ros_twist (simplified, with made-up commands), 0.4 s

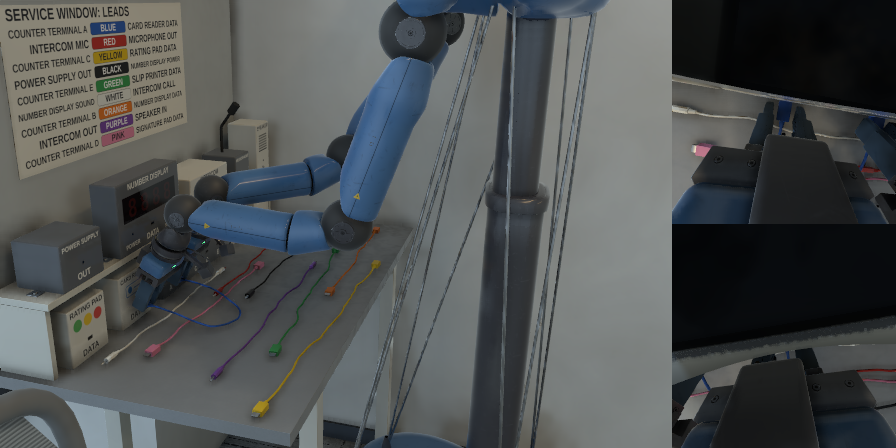R 600 104 51, 42 -2 -91, -5 -100 0, 29. L 606 240 50, 45 -2 -89, -4 -100 0, 29. Base. Camera -77 1392 655, 22 -92 -32, -97 -24 1

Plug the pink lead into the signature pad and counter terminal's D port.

right_twist: {linear: {x: -0.145, y: -0.005, z: 0.102}, angular: {x: 0.00, y: 0.00, z: -0.06}}
right_gripper: {position: 0.029}
left_twist: {linear: {x: -0.139, y: 0.012, z: 0.098}, angular: {x: 0.00, y: 0.00, z: 0.07}}
left_gripper: {position: 0.029}
cmd_vel: {linear: {x: 0.000, y: 0.000}, angular: {z: 0.000}}
